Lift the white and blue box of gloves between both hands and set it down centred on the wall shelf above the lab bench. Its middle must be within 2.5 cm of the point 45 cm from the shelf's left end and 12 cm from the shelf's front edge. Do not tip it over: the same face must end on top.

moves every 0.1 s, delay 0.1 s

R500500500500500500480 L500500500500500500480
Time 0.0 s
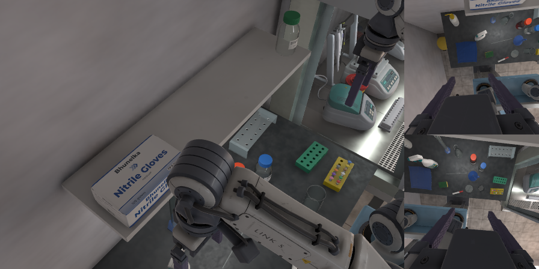C550 R595658416500600500562500579080e624632360 L502658313500600500562500579080e560632289

R497501499500500501500 L498501501
R492503499501500502474 L496503502502500501468
R480506497502500504500 L490506506504500503500
R467511495503499506480 L483511509506501505480
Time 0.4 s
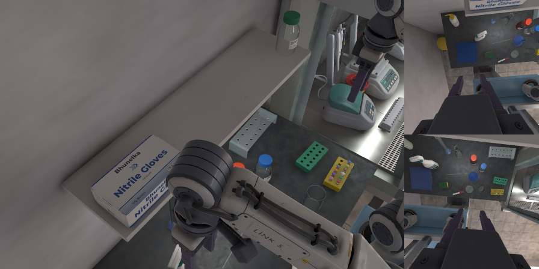C550 R593659415498600501562500579039e624632359 L501659314499600501562499579040e560632289

R453515493505499509500 L476515514508501507500
R441519491506499512481 L469520518510501508480
R433522489506499515500 L465522521512501510500
R428523488507499516500 L463523521513501510500
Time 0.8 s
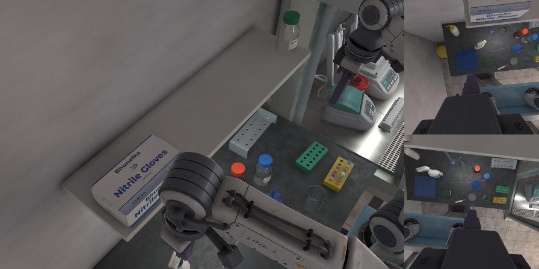C550 R577664413488599506560502580000e626632357 L493664319491599511563497578000e560632289

R426524488507499516500 L462523522513502511500
R425523488507498516500 L461523522513502511500
R425523488507498516500 L461523522513501511500
R425523488507498516500 L461523522513501511500
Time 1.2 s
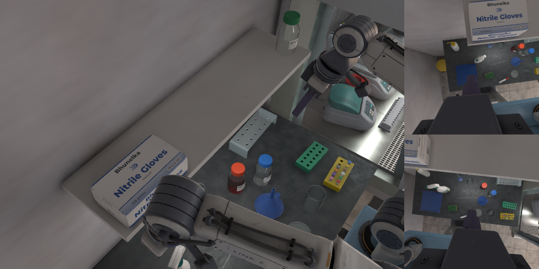C550 R554671410472595513558506581000e627632357 L481671325481595525565493576000e560632289

R426523488507499516500 L462523522514501511500
R426523488507499517500 L462523521514501511500
R426522488507499517500 L462523521513501511500
R425522488507498517500 L462522521513501511500
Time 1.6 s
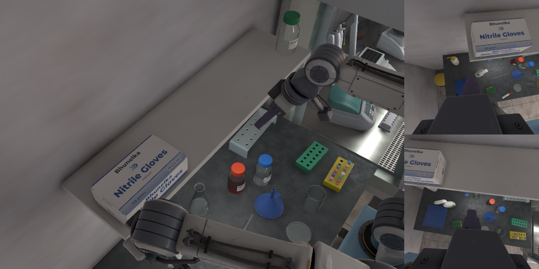C550 R531679406457588520556509582000e623632360 L469679332471588538567490574000e558633289

R426523489507498516500 L462522522513501511500
R427524491507498515500 L461523523512501510500
R430526496506499513500 L461525525511501509500
R434528503505499511500 L460528527509501508500
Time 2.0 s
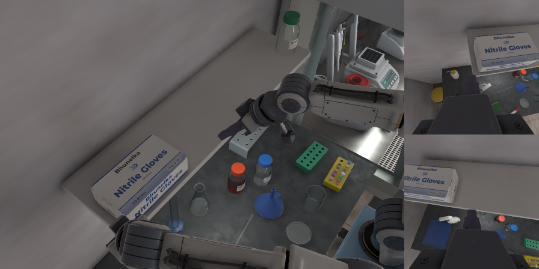C550 R512685403445580525554512584000e617632362 L459685338464580548569488572000e554633290

R441529511503499508500 L461530529
R449529516502499505500 L464529529504500504500
R461525518 L470525526
R472520516501500502500 L478519520
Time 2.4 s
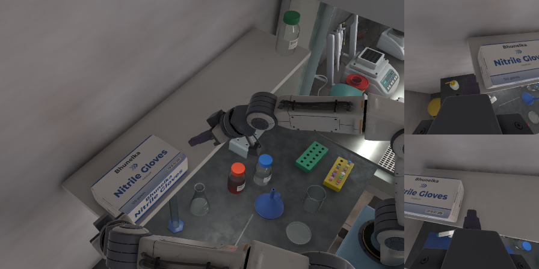C550 R492695407438574527552513584000e600636367 L446695348459574554570487570000e541636294

R484513511 L486512513
R492507506
hold
hold
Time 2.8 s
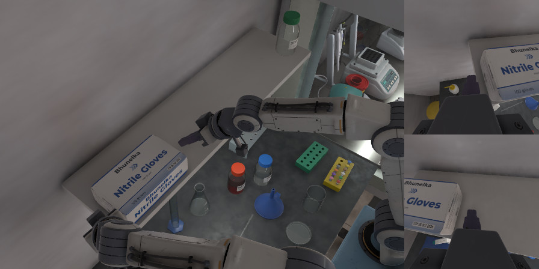C550 R488698409437573527552513584000e596637369 L442698351459573554570487570000e537638295

hold
R499499499
R496499495 L503499504
R493498491 L506499509
R488498486 L510498514500501500500
R486498483 L512498518
